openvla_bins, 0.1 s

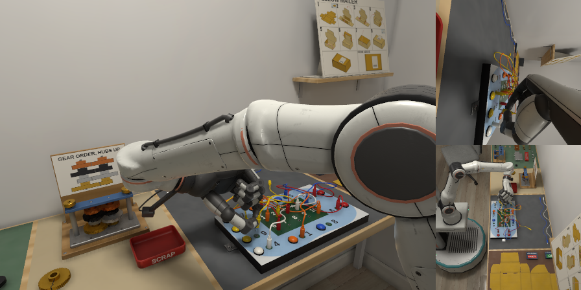R 97 175 596, 75 65 -12, 44 -35 83, 0, tips 25 53 155, 27 77 157, 9 62 94, -14 59 83, -31 58 76. Base. Camera 419, -3 -95 -31

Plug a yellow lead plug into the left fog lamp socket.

128 129 129 128 128 127 0 128 128 128 128 128 128 128 128 128 128 128 128 128 128 128 128 128 128
